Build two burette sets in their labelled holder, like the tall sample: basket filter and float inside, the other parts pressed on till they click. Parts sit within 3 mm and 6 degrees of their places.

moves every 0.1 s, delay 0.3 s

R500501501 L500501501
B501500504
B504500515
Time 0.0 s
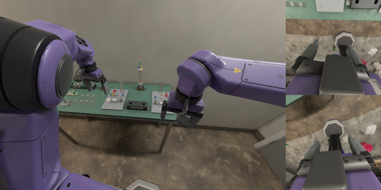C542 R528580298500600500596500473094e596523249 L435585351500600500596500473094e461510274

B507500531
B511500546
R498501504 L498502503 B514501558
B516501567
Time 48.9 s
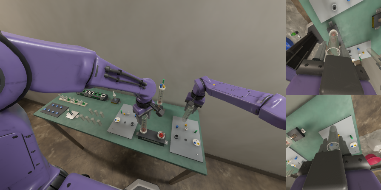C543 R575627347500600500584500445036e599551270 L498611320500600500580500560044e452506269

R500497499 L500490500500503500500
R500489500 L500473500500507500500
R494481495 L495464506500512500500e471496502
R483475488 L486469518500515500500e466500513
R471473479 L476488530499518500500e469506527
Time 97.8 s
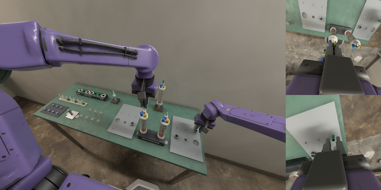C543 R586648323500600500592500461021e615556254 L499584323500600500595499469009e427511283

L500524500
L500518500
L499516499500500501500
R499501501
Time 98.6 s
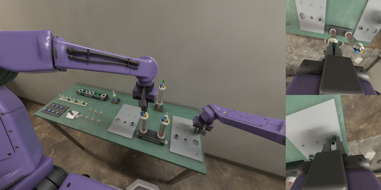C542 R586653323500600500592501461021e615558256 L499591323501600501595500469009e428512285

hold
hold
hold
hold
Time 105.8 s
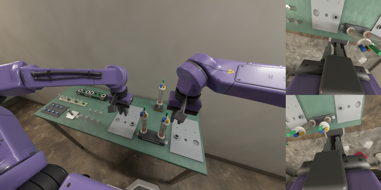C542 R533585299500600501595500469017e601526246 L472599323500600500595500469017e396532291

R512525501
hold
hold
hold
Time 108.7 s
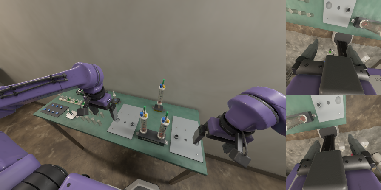C543 R558594281500600500595500469094e619538223 L452594316500600500595500469094e376552282

done
